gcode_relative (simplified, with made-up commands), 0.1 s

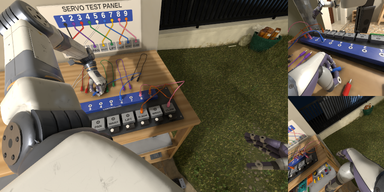R 425 -143 106, -21 82 -53, 98 15 -15, 96, tips 15 -12 123, 21 106 124, 4 106 125, -13 107 122, -28 104 102. L 278 551 -5, -46 -9 -89, -18 98 0, 1, tips 18 -34 105, 19 -57 106, 7 -44 72, -10 -40 64, -21 -40 58. Base. Head 40 50. Camera 109 49 525, 49 41 -77, 64 -77 0

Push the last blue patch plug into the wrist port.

T2 G91 G1 X0.1 Y0.0 Z1.5 A0.0 B0.0 C0.0 S0.0
T2 M100 (middle) 0.1 -0.1 -1.8
T2 M100 (ring) 0.0 0.0 -1.7
T2 M100 (little) 1.0 0.0 -1.5
